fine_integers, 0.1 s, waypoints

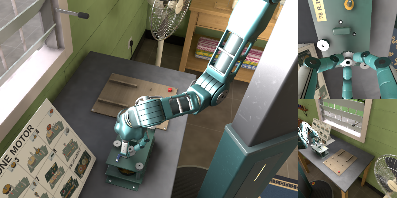R 44 393 126, 0 -1 -100, -95 -30 0, 23, tips 0 -17 151, 19 11 152, -18 10 153. Base. Camera -456 617 892, 63 -34 -70, -40 -91 9
4388,39262,12647,25306,-18495,40,2298,0,-1681,15126,1872,1081,15248,-1814,1047,15288,0,0,0

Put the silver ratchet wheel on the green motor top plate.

4411,39248,12360,25420,-18482,-57,841,0,-81,14231,-429,-220,13848,683,-351,13778,13,-28,-4
